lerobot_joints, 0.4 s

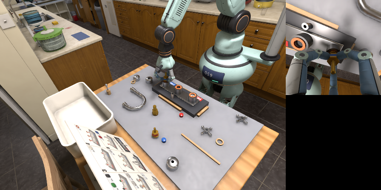R joints 14 23 120 3 32 82, 402 -99 951, 0 0 -100, -14 -99 0, 20, tips 0 -18 131, 16 8 132, -15 9 132. Torso joints 314. Base. Camera 896 406 1472, -41 -63 -66, -77 62 -12
{"j1.pos": 13.7, "j2.pos": 23.2, "j3.pos": 120.2, "j4.pos": 2.5, "j5.pos": 32.0, "j6.pos": 82.3, "grip.pos": 14, "thumb_x.pos": 0.0, "thumb_y.pos": -18.1, "thumb_z.pos": 131.5, "index_x.pos": 15.8, "index_y.pos": 7.7, "index_z.pos": 132.0, "middle_x.pos": -15.0, "middle_y.pos": 9.4, "middle_z.pos": 132.0, "t1.pos": 313.9, "forward.pos": 0.0, "left.pos": 0.0, "turn_left.pos": 0.0}

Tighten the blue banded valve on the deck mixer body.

{"j1.pos": 13.7, "j2.pos": 22.9, "j3.pos": 120.5, "j4.pos": 2.6, "j5.pos": 31.8, "j6.pos": 136.0, "grip.pos": 4, "thumb_x.pos": 0.0, "thumb_y.pos": -5.3, "thumb_z.pos": 122.5, "index_x.pos": -4.6, "index_y.pos": -1.8, "index_z.pos": 116.0, "middle_x.pos": 2.5, "middle_y.pos": -4.1, "middle_z.pos": 116.1, "t1.pos": 313.9, "forward.pos": 0.0, "left.pos": 0.0, "turn_left.pos": 0.0}
